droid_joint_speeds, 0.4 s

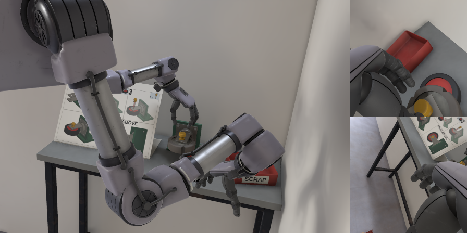R joints 10 13 102 53 -106 -75, 426 -236 169, 0 1 -100, -2 100 1, 96, tips 15 -24 117, 27 119 116, 5 120 117, -18 120 114, -42 114 94. L joints 34 3 66 31 -76 -50, 631 218 172, 0 0 -100, -67 74 0, 40, tips 15 -20 124, 23 -74 125, 5 -74 125, -13 -75 122, -34 -75 110. Torso joints 635. Base. Camera -187 -839 744, 55 74 -38, 82 -56 9

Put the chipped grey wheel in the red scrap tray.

[0.00, 0.00, 0.00, 0.00, 0.00, 0.00, 0.00, 0.000, 0.000, 0.000, 0.000, 0.000, 0.000, 0.000, 0.000, 0.000, 0.000, 0.000, 0.000, 0.000, 0.000, 0.000, 0.14, 0.01, -0.58, 0.09, 0.37, -0.26, 0.59, 0.000, 0.000, 0.000, 0.000, 0.000, 0.000, 0.000, 0.000, 0.000, 0.000, 0.000, 0.000, 0.000, 0.000, 0.000, 0.000, 0.000, 0.000, 0.000]
